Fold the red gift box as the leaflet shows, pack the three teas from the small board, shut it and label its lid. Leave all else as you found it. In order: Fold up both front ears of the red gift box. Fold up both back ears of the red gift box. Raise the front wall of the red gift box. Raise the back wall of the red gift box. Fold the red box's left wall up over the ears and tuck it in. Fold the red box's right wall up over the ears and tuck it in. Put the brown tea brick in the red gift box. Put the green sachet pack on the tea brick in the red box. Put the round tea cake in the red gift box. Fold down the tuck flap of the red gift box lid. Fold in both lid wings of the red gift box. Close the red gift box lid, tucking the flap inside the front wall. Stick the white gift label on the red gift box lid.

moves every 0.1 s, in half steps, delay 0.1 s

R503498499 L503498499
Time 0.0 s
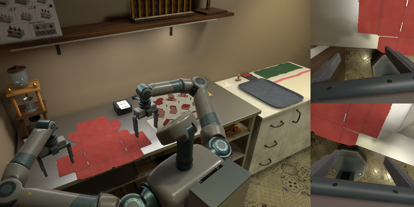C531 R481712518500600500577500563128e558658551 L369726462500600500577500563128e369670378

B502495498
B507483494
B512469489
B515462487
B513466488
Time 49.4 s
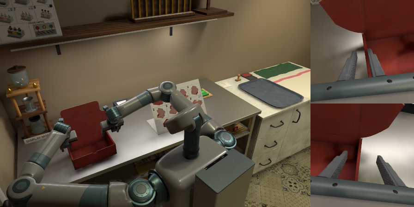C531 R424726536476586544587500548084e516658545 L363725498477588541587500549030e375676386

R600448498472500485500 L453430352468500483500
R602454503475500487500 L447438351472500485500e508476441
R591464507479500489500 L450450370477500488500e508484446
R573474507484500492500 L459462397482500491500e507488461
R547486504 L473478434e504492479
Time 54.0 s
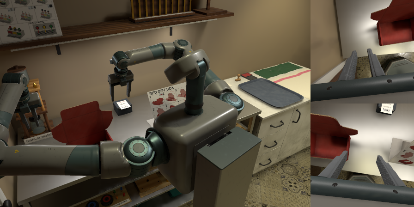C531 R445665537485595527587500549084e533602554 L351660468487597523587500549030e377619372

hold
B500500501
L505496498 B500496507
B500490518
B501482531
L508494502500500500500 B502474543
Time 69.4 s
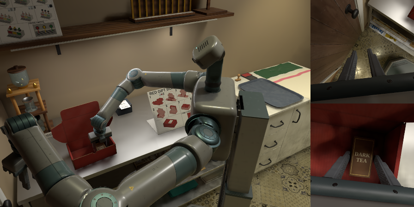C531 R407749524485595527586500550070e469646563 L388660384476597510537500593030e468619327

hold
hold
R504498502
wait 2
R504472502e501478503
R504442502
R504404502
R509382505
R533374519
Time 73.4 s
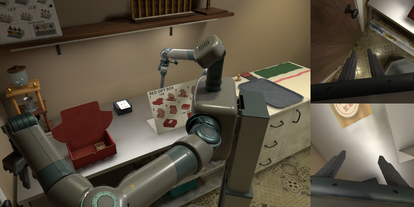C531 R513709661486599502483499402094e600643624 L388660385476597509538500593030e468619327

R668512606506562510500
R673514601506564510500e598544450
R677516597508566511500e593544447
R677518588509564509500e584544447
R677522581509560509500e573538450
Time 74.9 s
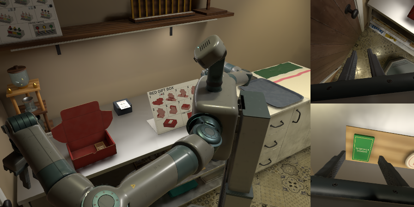C531 R599731693486595527411500454094e640665596 L388660385476597509537500593030e467619327

hold
hold
hold
hold
R499498497
R497498496
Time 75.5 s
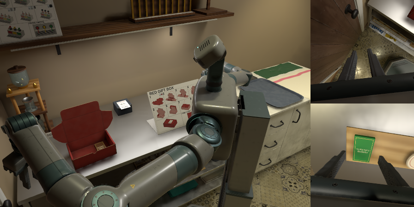C531 R599731693486595527411500455094e640665596 L388660385476597509538500593030e467619327

hold
hold
hold
R497526505
R494556512
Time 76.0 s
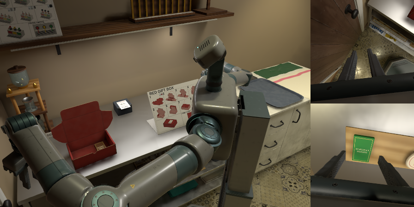C531 R599731693486595527411500454094e640666596 L388660385476597509538500593030e467619327

R490578520e469532516
R489582521
R490572520
R493556514502500501497
R495534509
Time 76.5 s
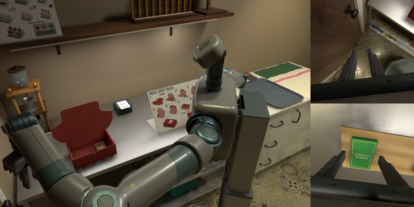C531 R596746697486595527411499454091e634671599 L388660385476597509538500593030e467619327

R499516502502500501497
R500504500
R503498499500500500497
hold
R501498498500500500497
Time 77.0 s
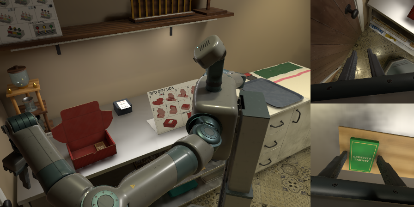C531 R596749698485595527411499454085e633672600 L388660385476597509537500593030e467619327

R501498498
R501498498500500500497
hold
R501498498500500500497
hold
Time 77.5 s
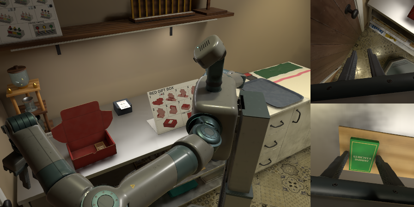C531 R596749698486595527411499454076e633672600 L388660385476597509537500593030e467619327

R501498498500500500497
hold
R503496499500500500497
hold
R501496498500500500497
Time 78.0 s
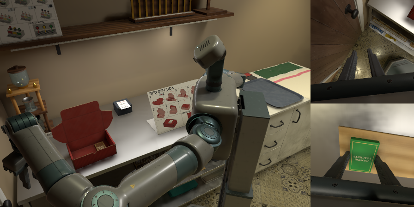C531 R596749698486595527411499454070e633672600 L388660385476597509538500593030e467619327

R501498498
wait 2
R497468496
R489436494e512478499
R470396493e512466502
R450374488e509458509
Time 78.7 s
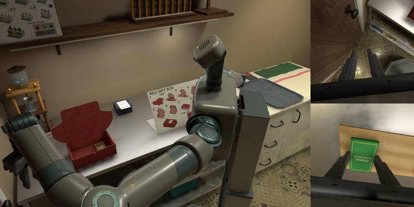C531 R595743698486595527411499454069e634669600 L388660385476597509538500593030e467619327

R413362482e497454519
R381364472e484450530
R356386461e473458535
R344414448e464466538
R337440436500498500500e461476536
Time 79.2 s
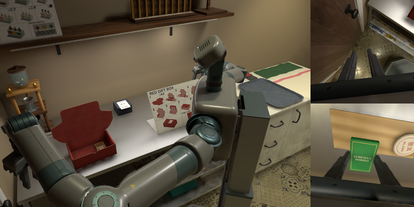C531 R575719693486595527411500454069e631660605 L388660385476597509537500593030e467619327

R333456427e452478540
R327466417e443476545
R322472409e430470552
R319478401e419464555
R320482395e409454558
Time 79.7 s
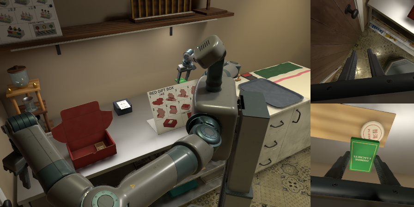C531 R541711678486595528411500454069e620655614 L388660385476597509537500593030e467619327

R326484389499498502500e401452557
R330486385
R334488377
R336490374499498502500
R336492369
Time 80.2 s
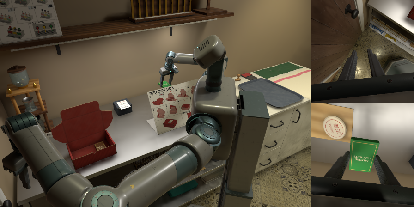C531 R507709656486595528411500454069e598644624 L388660385476597509537500593030e468619327

R337492368
R335492367
R337492368499498502500e306422509
R340494369e306428496
R349494374
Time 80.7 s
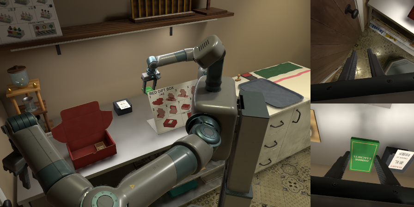C531 R475708630485595527412500453069e563629629 L388660385476597509537500593030e468619327

R361494382500498500500
R378496384
R414498372e364474463
R453498352499496502500e391476463
R496498326e405474462
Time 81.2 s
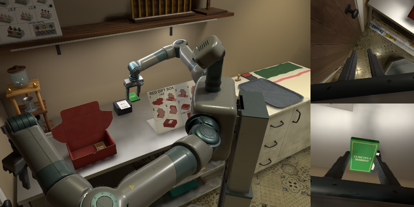C531 R450707606486595528412501452069e533621622 L388660385476597509538500593030e468619327

R523500309
R528504298
R519510295498498499500e368490429
R502522296e348494407
R483534304498498499500e339502389
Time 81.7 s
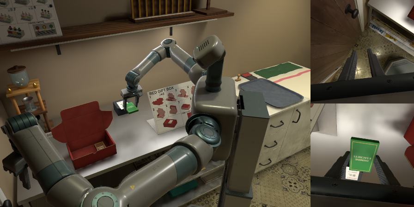C531 R452708569484595528413500451069e511618611 L388660385476597509537500593030e468619327

R446540330
R407540362
R368536395
R343536416e394536384
R337536428
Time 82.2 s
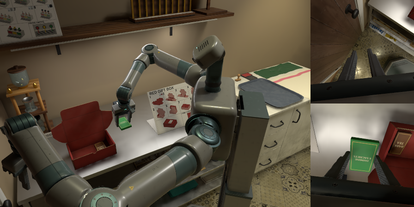C531 R437716539485595528413501450069e484622588 L388660384476597510537500593030e468619327

R346540436
R369548443
R397558451
R433572468
R463584485
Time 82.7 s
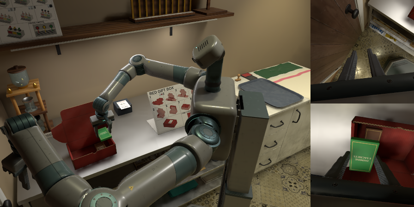C531 R410725526486595527413501450069e471632568 L388660384476597510537500593030e468619326

R486588497
R495584504
R501568503499498502500e496542487
R501552503499498502511
R502532501
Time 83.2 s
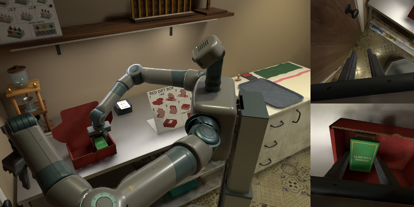C531 R407742524485595527413500450069e469642564 L388660385476597510538500593030e468619326

hold
hold
R503500504
hold
hold
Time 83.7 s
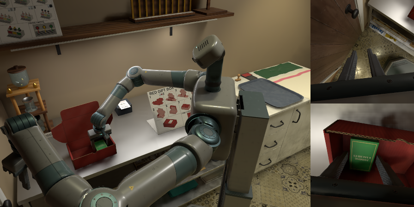C531 R407745524484595526414500449080e469643564 L388660384476597510537500593030e468619326

hold
hold
hold
R504498502
R504498505
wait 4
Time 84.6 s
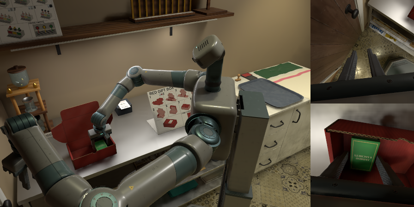C531 R407745525484595526414500449080e469643565 L388660384476597510538500593030e468619326

R502480501
R504460502
R502432501
R509416505
R534400518
R566396534
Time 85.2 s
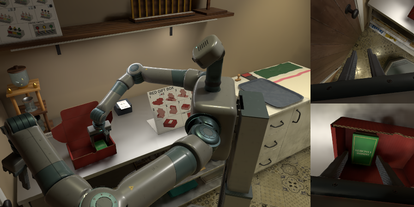C531 R408735525484595526414500449080e470636568 L388660384476597510538500593030e468619326

R603404554e554424587
R634420563500498500500
R661438568499496497500
R675452571499494497500
R670458581497490496500e609464615
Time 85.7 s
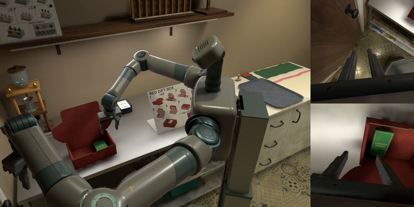C531 R429718535483595526415499448080e484623588 L388660385476597510538500593030e468619327

R650458598496484495500
R610458627495474493500
R570460656491466491500e672486624
R536468681490458488500
R516476691489450487500
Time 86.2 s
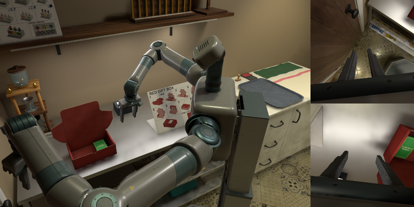C531 R452710558483596520424500436080e514618613 L388660384476597510538500593030e468619327

R498486691490444486500
R484492686492438485500e601518544
R481494675492434485500
R487496669492430485540
R513496658492430485540
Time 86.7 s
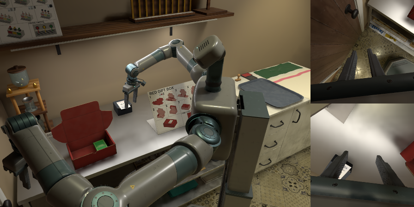C531 R450708594488599507454500411080e536622623 L388660385476597510537500593030e468619327

R546498646495430484532
R584500641495434484500
R613502638498436483500e578516518
R633502639500438482500e588514517
R646504639502440483500
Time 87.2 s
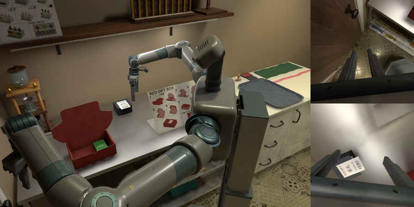C531 R462708624498600499497499400124e549626627 L388660385476597509538500593030e468619327

R653506634505440482500
R657510627505440482500
R661514615507438481500
R666520606509434482500
R668526597511434483500
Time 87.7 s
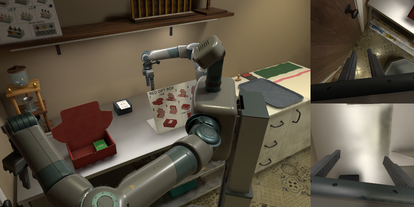C531 R491710649509600503538500407124e570633629 L388660385476597509538500593030e468619327

R670534589511438483500
R670548577510446485500
R667566564509456487500
R658580551507464490500e613550469
R644588535506472492500
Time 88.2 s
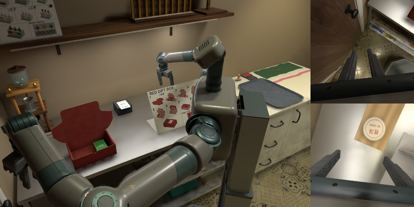C531 R523719666515598514570500428124e595642626 L388660385476597509538500593030e468619327

R609574521505482496500
R566546507504490497500
R530520502
hold
hold
